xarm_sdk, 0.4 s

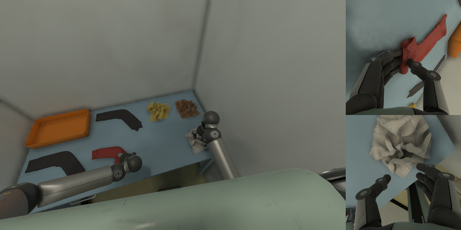R 424 -234 905, 1 1 -100, -57 -82 -1, 57, tips 0 -38 145, 23 37 147, 0 37 147, -23 37 147. L 406 257 823, 41 47 -78, 52 58 62, 10, tips 0 16 145, 23 -13 147, 0 -12 147, -23 -13 147. Base. Head -9 54. Camera 126 -10 1625, 57 -9 -81, -15 -99 0
right.set_servo_cartesian([423.7, -234.2, 904.9, -179.2, -0.5, -34.8])
right.set_gripper_position(385)
right.move_thumb(0.0, -38.0, 144.9)
right.move_index(23.0, 36.5, 146.6)
right.move_middle(0.0, 36.7, 146.7)
right.move_ring(-23.0, 36.6, 146.7)
left.set_servo_cartesian([405.8, 257.2, 822.6, 141.4, -0.5, 138.5])
left.set_gripper_position(70)
left.move_thumb(0.0, 16.2, 145.2)
left.move_index(23.0, -12.7, 146.9)
left.move_middle(0.0, -12.0, 147.3)
left.move_ring(-23.0, -12.7, 146.6)
base.move(0.0, 0.0, 0.0)
head.move(-8.7, 54.3)

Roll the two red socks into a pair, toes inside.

right.set_servo_cartesian([423.5, -234.4, 904.9, -179.1, -0.4, -34.8])
right.set_gripper_position(387)
right.move_index(23.0, 36.8, 146.6)
right.move_middle(0.0, 36.3, 146.7)
right.move_ring(-23.0, 36.2, 146.8)
left.set_servo_cartesian([405.6, 256.6, 821.5, 140.3, -0.5, 138.5])
left.set_gripper_position(0)
left.move_thumb(0.0, 8.6, 144.9)
left.move_index(23.0, -4.5, 146.4)
left.move_middle(0.0, -3.2, 146.3)
left.move_ring(-23.0, -5.2, 146.5)
base.move(0.0, -0.1, 0.0)
